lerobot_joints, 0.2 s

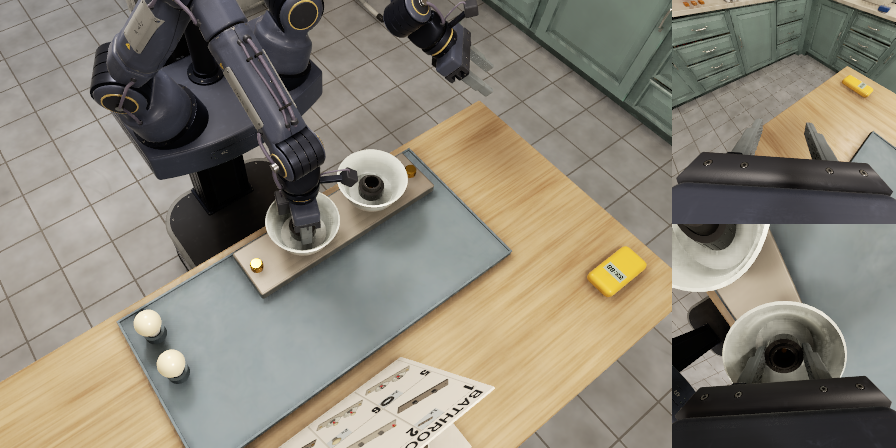R joints -53 52 -49 93 21 55 114, 478 -66 87, 0 0 -100, 92 -38 0, 50. L joints 77 36 88 125 -115 77 -79, 461 408 192, 57 57 -59, 70 -71 0, 60. Torso joints 530. Base. Camera 948 -348 1006, -41 31 -86, 59 80 1
{"right_j1.pos": -52.8, "right_j2.pos": 51.7, "right_j3.pos": -49.2, "right_j4.pos": 93.3, "right_j5.pos": 21.2, "right_j6.pos": 55.0, "right_j7.pos": 114.3, "right_grip.pos": 46, "left_j1.pos": 76.9, "left_j2.pos": 35.8, "left_j3.pos": 88.4, "left_j4.pos": 124.9, "left_j5.pos": -114.5, "left_j6.pos": 77.1, "left_j7.pos": -79.3, "left_grip.pos": 54, "t1.pos": 530.2, "forward.pos": 0.0, "left.pos": 0.0, "turn_left.pos": 0.0}

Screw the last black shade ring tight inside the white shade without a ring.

{"right_j1.pos": -56.2, "right_j2.pos": 55.5, "right_j3.pos": -56.3, "right_j4.pos": 93.2, "right_j5.pos": 28.9, "right_j6.pos": 57.3, "right_j7.pos": 137.5, "right_grip.pos": 40, "left_j1.pos": 76.9, "left_j2.pos": 35.8, "left_j3.pos": 88.4, "left_j4.pos": 124.9, "left_j5.pos": -114.5, "left_j6.pos": 77.0, "left_j7.pos": -79.3, "left_grip.pos": 54, "t1.pos": 530.2, "forward.pos": 0.0, "left.pos": 0.0, "turn_left.pos": 0.0}
